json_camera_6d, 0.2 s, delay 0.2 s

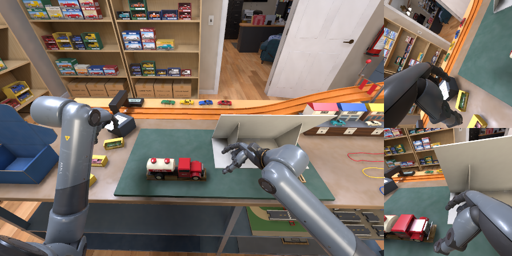R 128 122 588, -67 53 52, 21 -54 82, 50, tips 17 1 124, 28 91 125, 6 44 75, -13 40 66. L -330 16 600, -29 59 75, -39 65 -65, 50, tips 17 -1 123, 28 -92 125, 6 -44 75, -13 -40 67. Base. Camera 617, 0 -76 -65
{"right": {"position": [0.128, 0.122, 0.588], "rotation": [-0.717, -0.651, -0.250, 0.205, -0.540, 0.816], "gripper": 0.050, "thumb": [0.017, 0.001, 0.124], "index": [0.028, 0.091, 0.125], "middle": [0.006, 0.044, 0.075], "ring": [-0.013, 0.040, 0.066]}, "left": {"position": [-0.330, 0.016, 0.600], "rotation": [0.874, 0.484, -0.046, -0.392, 0.646, -0.655], "gripper": 0.050, "thumb": [0.017, -0.001, 0.123], "index": [0.028, -0.092, 0.125], "middle": [0.006, -0.044, 0.075], "ring": [-0.013, -0.040, 0.067]}, "base": [0.000, 0.000, 0.000]}

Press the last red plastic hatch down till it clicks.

{"done": true}
